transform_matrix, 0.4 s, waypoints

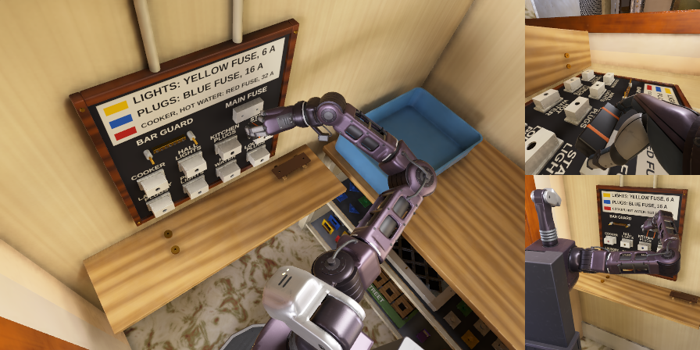R 459 -379 1208, 75 -21 -63, 25 97 -2, 75, tips 17 -3 104, 19 85 104, 5 84 105, -9 36 47, -18 35 43. Base. Camera 95 136 1906, 31 -46 -83, -76 -65 8
matrix: -0.611 0.248 0.752 0.459 0.139 0.969 -0.206 -0.379 -0.779 -0.022 -0.626 1.208; gripper: 0.075; thumb: 0.017 -0.003 0.104; index: 0.019 0.085 0.104; middle: 0.005 0.084 0.105; ring: -0.009 0.036 0.047; little: -0.018 0.035 0.043
base: 0.000 0.000 0.000

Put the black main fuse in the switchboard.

matrix: -0.417 0.243 0.876 0.464 0.045 0.968 -0.247 -0.381 -0.908 -0.063 -0.414 1.210; gripper: 0.060; thumb: 0.017 0.043 0.098; index: 0.018 0.059 0.106; middle: 0.005 0.061 0.103
